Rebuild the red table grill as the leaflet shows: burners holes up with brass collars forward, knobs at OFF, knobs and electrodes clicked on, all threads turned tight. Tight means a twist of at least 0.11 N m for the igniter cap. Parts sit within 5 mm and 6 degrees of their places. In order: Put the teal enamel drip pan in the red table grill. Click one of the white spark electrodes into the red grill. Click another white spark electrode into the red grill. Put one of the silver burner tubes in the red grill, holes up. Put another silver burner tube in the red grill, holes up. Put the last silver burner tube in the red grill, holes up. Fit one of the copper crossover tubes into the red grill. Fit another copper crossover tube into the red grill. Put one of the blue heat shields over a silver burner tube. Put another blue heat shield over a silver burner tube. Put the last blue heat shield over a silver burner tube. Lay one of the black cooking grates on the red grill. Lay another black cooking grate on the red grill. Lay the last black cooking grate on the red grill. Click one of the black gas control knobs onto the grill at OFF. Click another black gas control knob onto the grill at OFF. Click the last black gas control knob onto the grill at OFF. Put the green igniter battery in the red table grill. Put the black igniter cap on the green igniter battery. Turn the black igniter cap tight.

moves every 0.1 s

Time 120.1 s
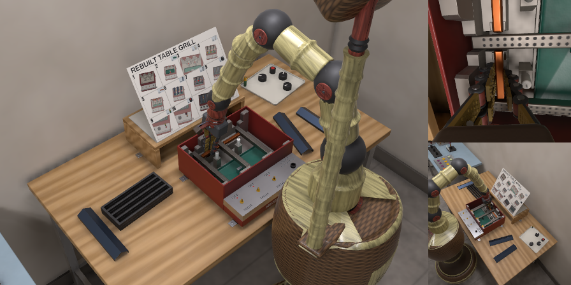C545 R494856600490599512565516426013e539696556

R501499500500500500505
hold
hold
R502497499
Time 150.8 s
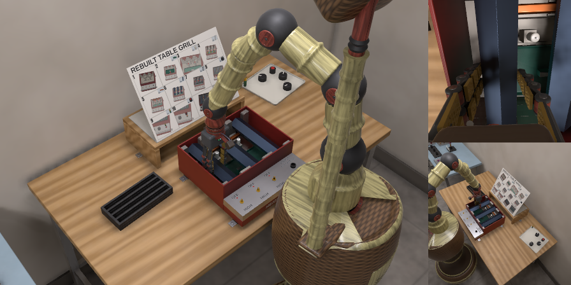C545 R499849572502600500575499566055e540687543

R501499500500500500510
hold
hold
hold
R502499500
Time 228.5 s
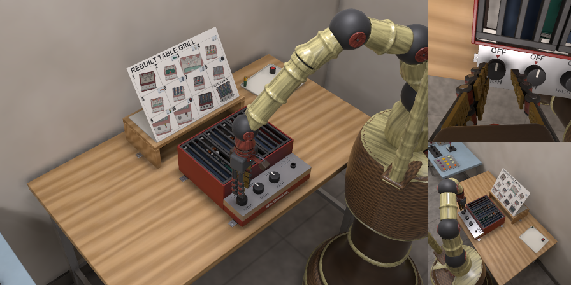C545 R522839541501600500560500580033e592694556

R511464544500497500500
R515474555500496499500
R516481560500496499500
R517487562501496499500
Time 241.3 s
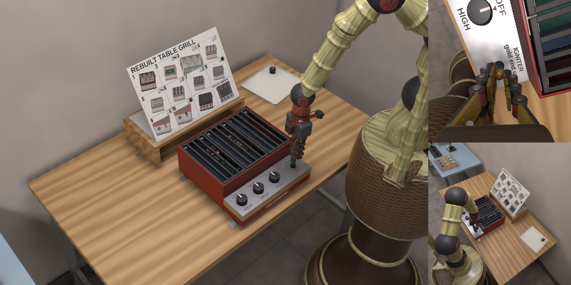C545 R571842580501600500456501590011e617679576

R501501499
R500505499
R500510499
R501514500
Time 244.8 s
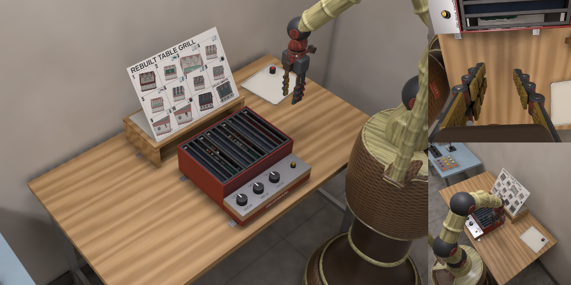C545 R569810629501600498434502575044e634669591

R500509565502492500500
R500512565502491500500
R501514563502491500500
R501516563501491500500
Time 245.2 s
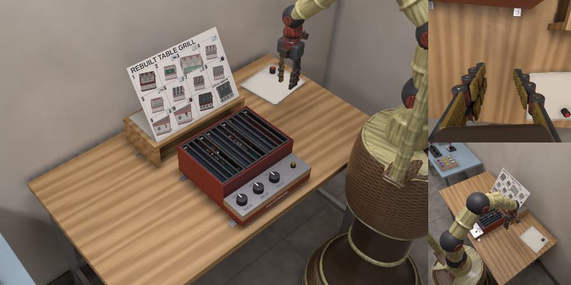C545 R569815656501600498425502566044e626675606

R501518562501491500500
R501520563501491501500
R501520562502492501500
R501522561502492500500
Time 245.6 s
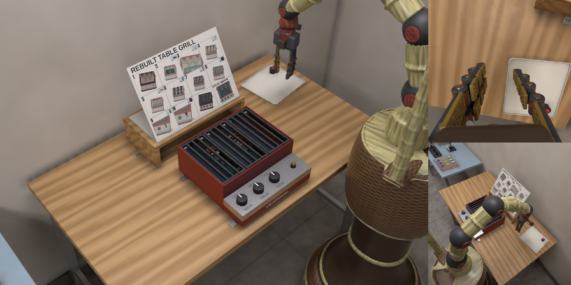C545 R568823682501600498417502556044e620686623

R500523560502492500500
R500524560501492501500
R501526559501492501500
R501527559501492501500
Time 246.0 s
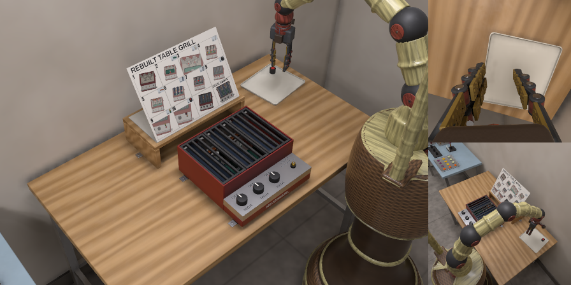C545 R567834707502600497411503546044e616701640

R500528558502493501500
R500528557502494501500
R500529556502494501500
R500528552501494500500
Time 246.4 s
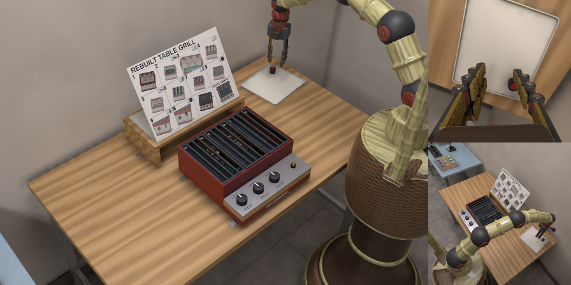C545 R567845732501600498407502538044e613721656

R500526543501495500500
R500522533502497501500
R501515520502498501500
R501508510
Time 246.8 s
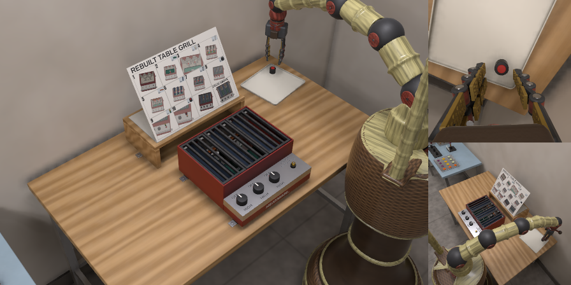C545 R567855747501600497405502533044e613739665

R500503503
hold
hold
hold
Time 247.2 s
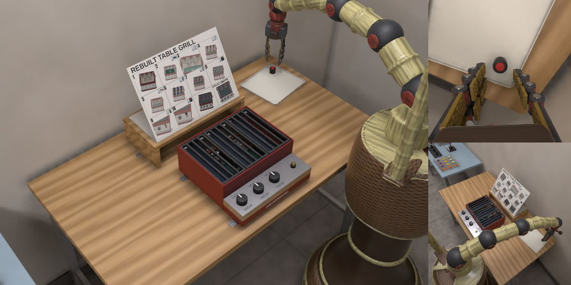C545 R566856748501600498405502532044e613741665

hold
hold
R500498497
R499498497
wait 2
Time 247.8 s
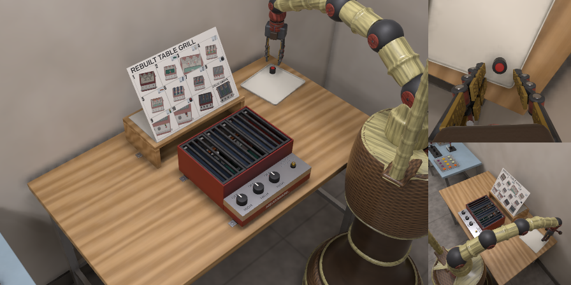C545 R566856748501600499405502532044e612741665

hold
R500503498
R500508498
R500516498
R500521499
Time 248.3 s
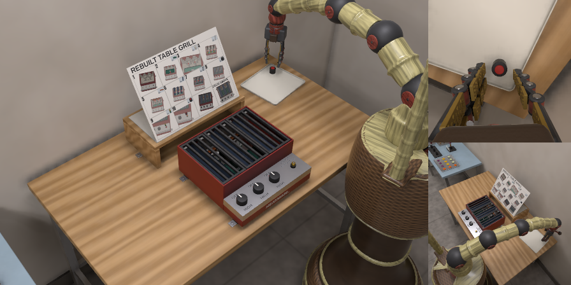C545 R566860748501600498405502532044e612744666

R500521498
R500517498
R500509498
R501505497
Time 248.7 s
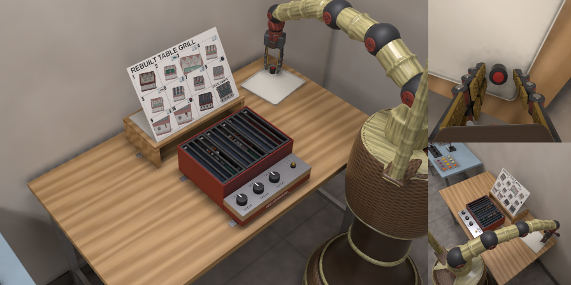C545 R566869748501600498405502532044e611750667

hold
hold
R500498499500500500475
hold
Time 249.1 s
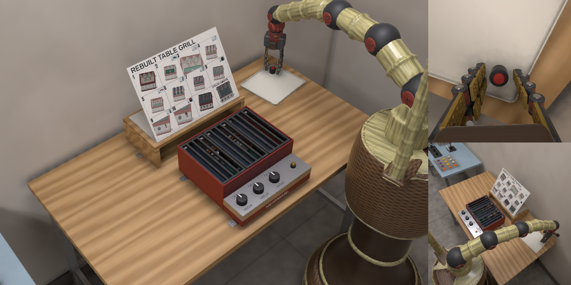C545 R566869748501600498405502532044e611751667

hold
hold
hold
hold
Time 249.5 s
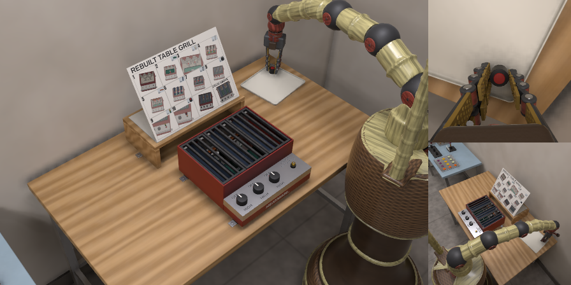C545 R566869748501600498405502532029e611751667

R501498498
hold
hold
hold
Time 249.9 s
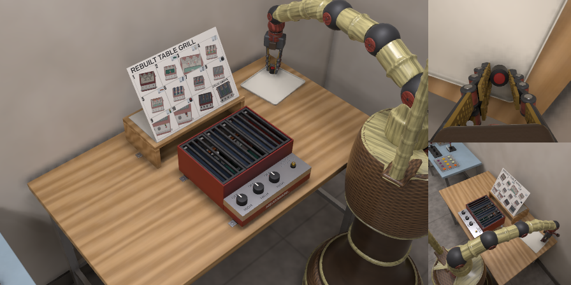C545 R566869748501600498405502532028e611751667

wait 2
R500491498
R500483495
R501476483501497500500
R501475468500495500500
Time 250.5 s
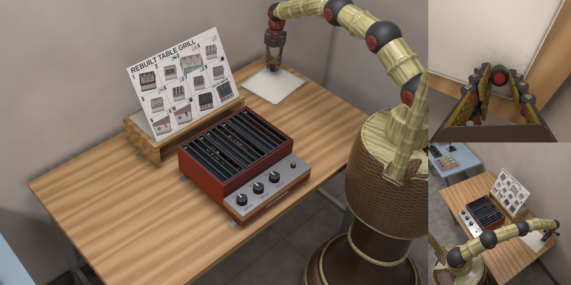C545 R566864745501600499405501531028e612744665

R501474453500492500500
R501473444500490500500
R502473439499489499500
R501474438498489499500
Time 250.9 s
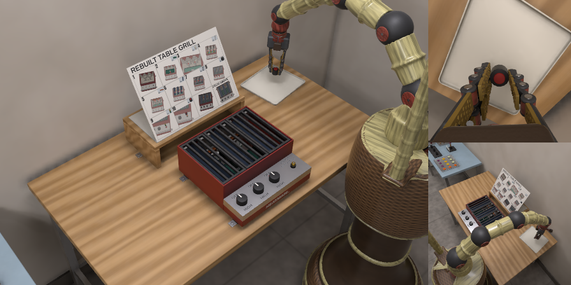C545 R567854723500600500402500518028e612720653

R501476439498488499500
R501478439499486500500
R501478438499485500500
R502478438499486499500
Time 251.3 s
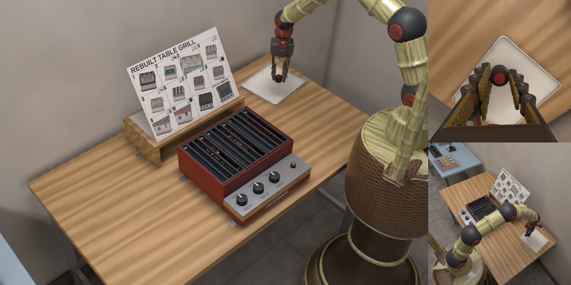C545 R567845698500600500400500499028e614702637

R501479438498485499500
R501481438498484499500
R501482438499484500500
R502482437499485500500
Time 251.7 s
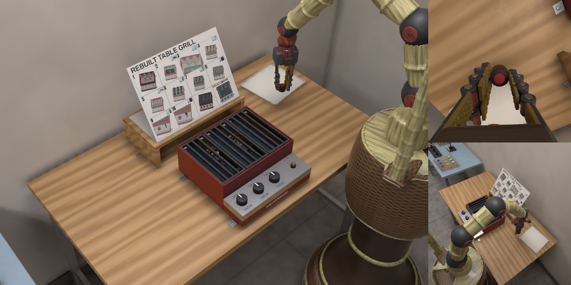C545 R568837672501600500403501477028e617689621

R502482437498485500500
R502484437498484499500
R502486438499484499500
R501487437499484500500
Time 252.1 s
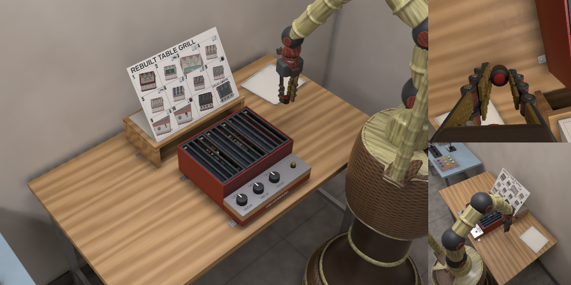C545 R569831645502600501410502456028e621680605

R502488437498485500500
R502489436498485500500
R502492436498485500500
R502495436499486500500
